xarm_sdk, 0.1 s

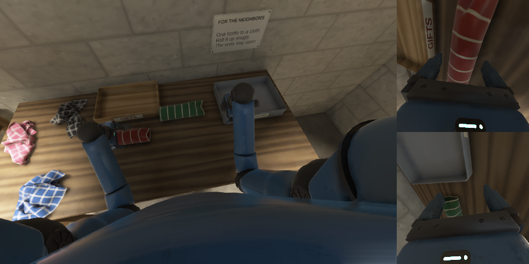R 506 -234 130, 34 0 -94, -94 1 -34, 93. L 505 299 75, 40 0 -92, -92 1 -40, 93. Base. Camera 94 -13 745, 47 -9 -88, -19 -98 0
right.set_servo_cartesian([506.1, -234.0, 130.3, -160.2, 0.1, -90.5])
right.set_gripper_position(842)
left.set_servo_cartesian([504.9, 298.8, 75.0, -156.3, 0.2, -90.3])
left.set_gripper_position(838)
base.move(0.0, 0.0, 0.0)

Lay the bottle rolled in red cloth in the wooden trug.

right.set_servo_cartesian([506.2, -234.0, 130.0, -160.2, 0.1, -90.5])
left.set_servo_cartesian([513.2, 299.3, 54.7, -155.8, 0.1, -90.3])
left.set_gripper_position(811)
